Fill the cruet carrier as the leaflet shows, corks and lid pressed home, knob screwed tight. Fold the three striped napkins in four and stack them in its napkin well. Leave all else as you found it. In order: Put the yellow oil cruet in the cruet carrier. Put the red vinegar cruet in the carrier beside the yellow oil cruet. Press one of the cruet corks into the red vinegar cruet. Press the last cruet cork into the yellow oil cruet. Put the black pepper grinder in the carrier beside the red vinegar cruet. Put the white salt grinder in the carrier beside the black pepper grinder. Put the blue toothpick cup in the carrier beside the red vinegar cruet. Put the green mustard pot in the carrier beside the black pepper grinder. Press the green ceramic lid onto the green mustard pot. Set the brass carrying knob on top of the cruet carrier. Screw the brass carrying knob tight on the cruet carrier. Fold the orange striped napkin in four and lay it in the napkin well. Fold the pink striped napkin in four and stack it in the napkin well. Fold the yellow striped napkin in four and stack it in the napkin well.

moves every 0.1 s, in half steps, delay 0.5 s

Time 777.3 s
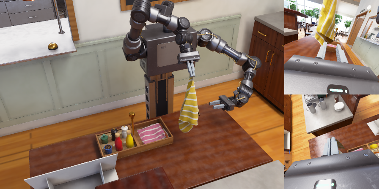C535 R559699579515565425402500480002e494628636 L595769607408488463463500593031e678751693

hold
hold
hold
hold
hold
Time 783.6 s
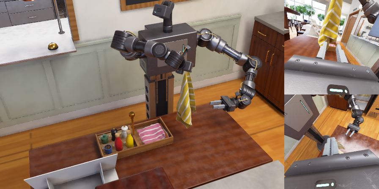C535 R554698598534564569590500456002e471655602 L596769608404488476475500597031e677749689

R496500511500462500500
R496500508500466500500 L500500500500502500500
R496500508500472500500
R497500505500482500500
R497500503500490500500
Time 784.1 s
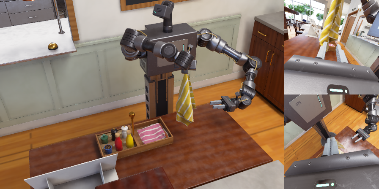C535 R553698600511564576599500486002e484655603 L596769608403488477477500597031e677748688

hold
hold
hold
L501500502
hold
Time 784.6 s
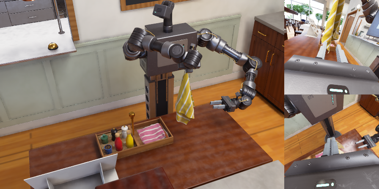C535 R553698602496564577600500506002e491655604 L596769608403488478478500598031e677748688

hold
hold
hold
hold
hold
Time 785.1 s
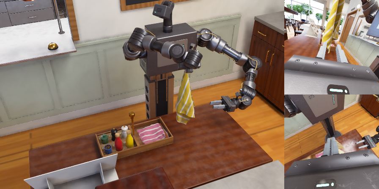C535 R552698602495564577600500506002e491655604 L596769608403488478478500598031e677748688

hold
hold
hold
hold
hold
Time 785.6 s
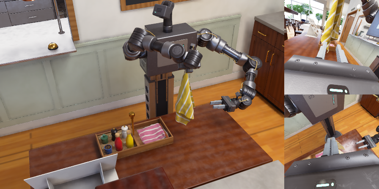C535 R552698602495564577600500506002e491655604 L596769608403488478478500598031e677748688

hold
hold
hold
hold
hold
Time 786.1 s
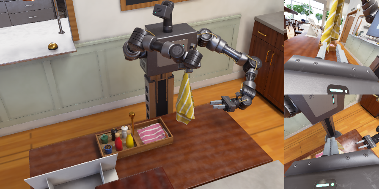C535 R552698602495564577600500506002e491655604 L596769608403488478478500598031e677748688

hold
hold
hold
hold
L493498498500506497496
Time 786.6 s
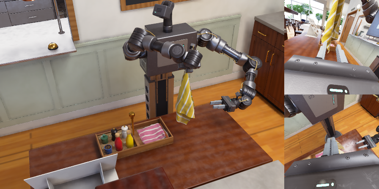C535 R552698602495564577600500506002e491655604 L596769608403488478478500598031e677748688

L485496495500510494500
R500500500 L472490489499520490500
L461488486500528484500
L455484481500532482500
L452486480502534480500
L452486483501530483500
L451488489501526486500
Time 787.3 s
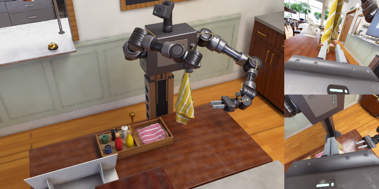C535 R553698602495564577600500506002e491655604 L594769608402490482482500598027e676746683

L448496497501516492500
L447500503500508494500
L448502507
L453502506
L459502504
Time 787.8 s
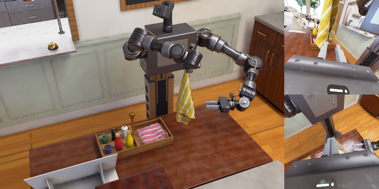C535 R552698602495564577600500506002e491655604 L583765604400504507507501600027e667734664

L463502503
L467502504
L470502505
L477500504
L484500503
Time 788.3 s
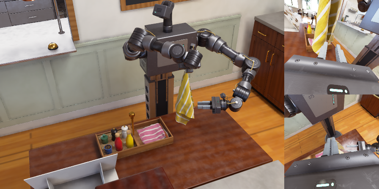C535 R553698602495564577600500506002e491655604 L571766605401507513513500599027e663735659

hold
hold
L500500500
hold
hold
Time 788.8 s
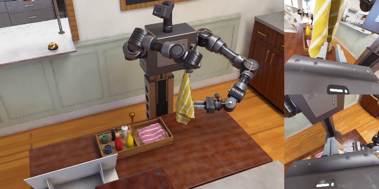C535 R553698602495564577600500506002e491655604 L564766605401507513513500599027e661737658

hold
hold
hold
hold
hold
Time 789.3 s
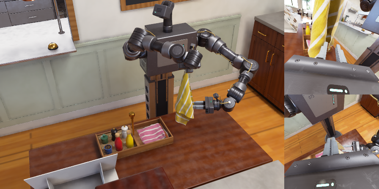C535 R553698602495564577600500506002e491655604 L564766606401507513513500599027e661737658

hold
hold
hold
hold
hold
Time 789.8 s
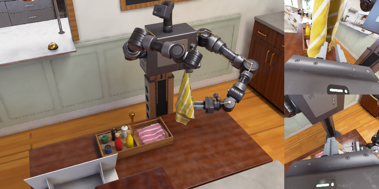C535 R553698602495564577600500506002e491655604 L564766606401507513513500599027e661737658

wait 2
L499500498500500500496
L496500495
L495500494
L498500494500500500496
L499500496500500500496
L499500498500500500496
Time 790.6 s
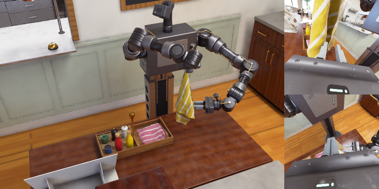C535 R553698602495564577600500506002e491655604 L564766606401507513513500599027e661737658

L498500501500500500496
L498500501500500500496
L500500500500500500496
L500500500500500500497
L500498500500500500497
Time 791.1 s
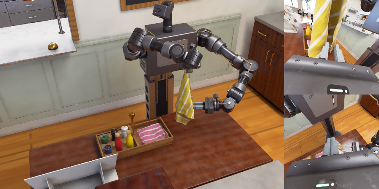C535 R552698602495564577600500506002e491655604 L563766604401507513513500599016e660737657

hold
L501500502498500501497
L501500502
L500500500500500500500
hold
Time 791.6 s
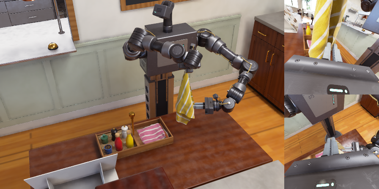C535 R552698602495564577600500506002e491655604 L563766604401507513513500599005e660737657

hold
L498500501500500500505
hold
hold
hold
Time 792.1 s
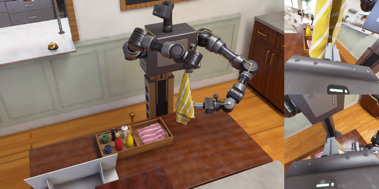C535 R553698602495564577600500506002e491655604 L563766604401507513513500599002e660737657

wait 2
R500500500500504500500 L505500503500498497500
R500500500500508500500 L512498508499496493500e518480509
R500500500500518500500 L524496513498492486500
R502500499500526500500 L532492520499490480500
R502500499500532500500 L541490523499488477500
R500500500500532500500 L542488525499488477500
R501500502500530500500 L545486525499488477500
R503502500500530500500 L546482526499488477500
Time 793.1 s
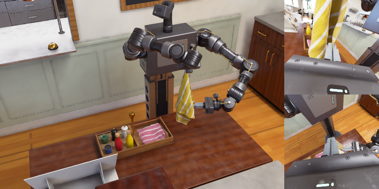C535 R553698602498564577600500503002e489655603 L564766605401510511511500599002e663734659

R504502502498532501500 L549480527501488476500
R503502503497532500500 L550478525502488475500
R498502507497532500500 L553474526502490472500
R496504508497532500500 L556468529503490469500e528426542
R495504510498532501500 L559464529503490469500
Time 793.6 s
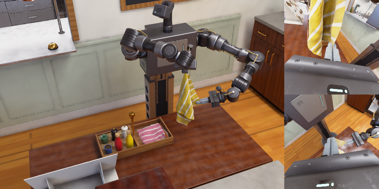C535 R553698602517564575598500478002e478654602 L574763611404528501501500600002e674724668

R495504512497532503500 L559464529504488471500
R495506515497532503500 L557464530504488471500
R496508514497530503500 L553464531504490471500
R495512515498528501500 L548464532505490469500
R493514514498528501500 L544468531508490467500
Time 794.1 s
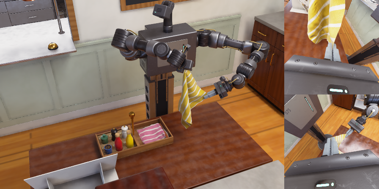C535 R553699603535565567588500453002e465654603 L587757617413549492491500600002e682708679

R495522515497526503500 L543468532510490465500
R495528515497526503500 L541470533510492465500e493432516
R496534517495526504500 L541470533508490467500
R494536518495526504500 L540472532508490467500
R494536518495524504500 L535474528508492467500
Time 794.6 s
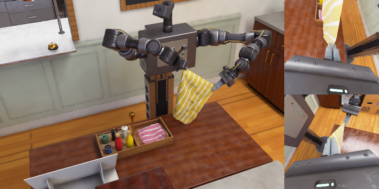C535 R552701606550567555574500433002e453655605 L600749624429569487482500598002e685695688

R493538519498522504500 L530476527510494465500
R491540518498520504500 L528480526511494467500
R490542519498520504500 L525482526510494468500
R490544519497518505500 L520484527511496470500
R491546521497518505500 L516484531511496470500e461436488
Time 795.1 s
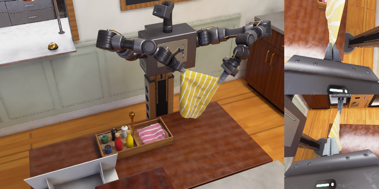C535 R552709610558570541558500418002e446656607 L610741631451586486474500596002e682680691

R490550519498516507500 L513484531511496470500e453426490
R488552520500516506500 L510486531511496470500e449424493
R489542515498512504500 L507492523509496477500e457438492
R489530509498508504500 L506496516507498484500e466456494
R493516504498504504500
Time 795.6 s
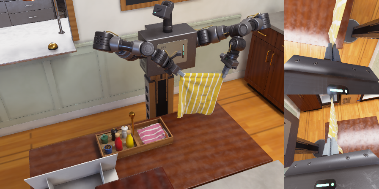C535 R551719615563572530544500410002e443658607 L615736637475596491469500595002e675668689

R494508500
L505502503
hold
hold
hold
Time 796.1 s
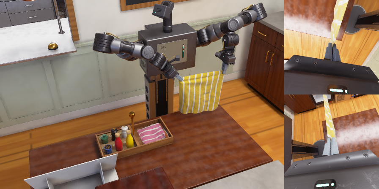C535 R550729619564573523534500406002e444659605 L616734643492600497467501594002e667655688

hold
hold
hold
hold
hold
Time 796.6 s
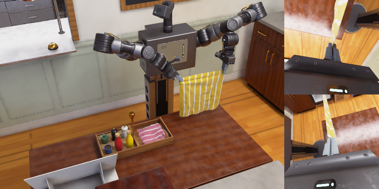C535 R550729620564573523534499406002e444659605 L617734643493600497467501594002e667655688

hold
hold
hold
hold
hold
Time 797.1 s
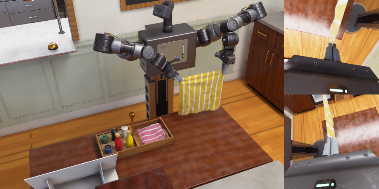C535 R550729620564573523534500406002e444659605 L617734643493600497467501594002e667655688

hold
hold
hold
hold
hold
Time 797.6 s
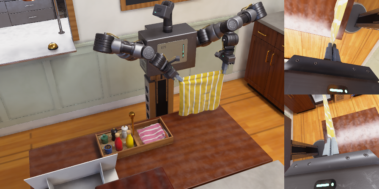C535 R550729620564573523534500406002e444659605 L617734643493600497467501594002e667655688

hold
hold
hold
hold
hold
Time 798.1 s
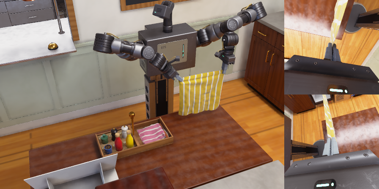C535 R550729620564573523534500406002e444659605 L617734643493600497467501594002e667655688

hold
hold
hold
hold
hold
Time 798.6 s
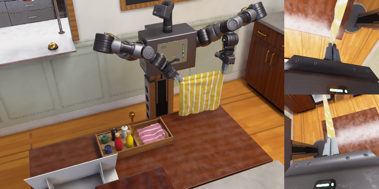C535 R550729620564573523534500406002e444659605 L617734643493600497467501594002e667655688

hold
hold
hold
hold
R493502501 L501502504
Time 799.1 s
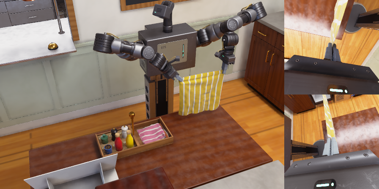C535 R550729620564573523534500406002e444659605 L617734643493600497467501594002e667655688

R491506505 L496504508
R489514515500502506500 L491508518
R487520522 L487512524
R485524531500500506500 L483520533502500499500
R483526533 L486524536
R485530529 L489528530
R489532518 L491530521
R496534501 L498534504
R501534486e512514487 L505536490
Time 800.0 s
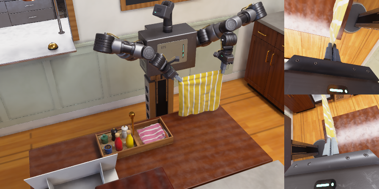C535 R549732623563574522533500405002e444659605 L615735646493600497467501594002e667655688

R506538474 L509538477
R510540465500500503500 L512540471
R510546460 L514544464503500500500e498526467
R512548456503500503500 L516546460
R514550454 L516548457
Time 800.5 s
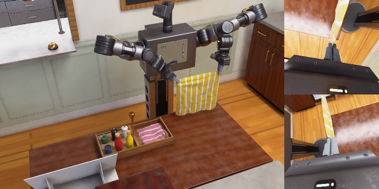C535 R547739627563575522533500406002e446663602 L613742651494600497467501594002e668659686

R512550453 L516550457
R512550453500500503500 L518550456503500500500
R514548454501500504500e527526482 L518550456
R514548454e528522484 L518550456
R514550451e523538481 L518550456
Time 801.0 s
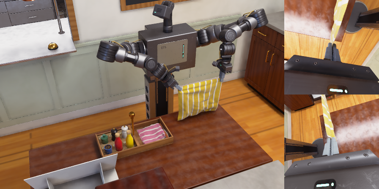C535 R550749619562575523533502406002e450671597 L616751643493600498467499594002e668665678

R514552451500500503500e516554479 L518550456503500500500
R512550453e519552482 L518550456
R512550453503500503500 L518550456
R512548453 L518550456
R514550454 L519550458500500500500
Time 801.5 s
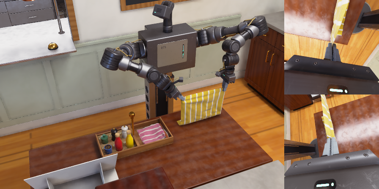C535 R554760608561575524533503406002e455679592 L619763632493600500467498594002e668674670

R514550454501500504500 L519550458503500500500
R514550451 L518550456
R514550451 L518550456e481528469
R512550453500500503500 L518550456500500500500
R512550456 L519550458
